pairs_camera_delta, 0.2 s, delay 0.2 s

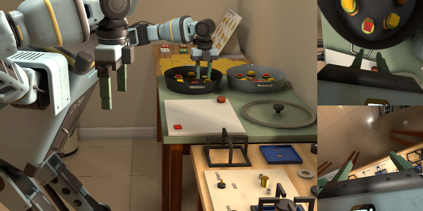R -100 -25 938, 0 93 36, 19 -36 91, 110. L 195 -131 1796, 0 93 37, 99 -5 12, 36. Base. Camera 629, 0 -93 -36

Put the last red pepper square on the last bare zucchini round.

R: position x=+0 y=+0 z=+0 | L: position x=-32 y=+36 z=-89 rotation rx=-0.2 ry=-2.4 rz=-0.8
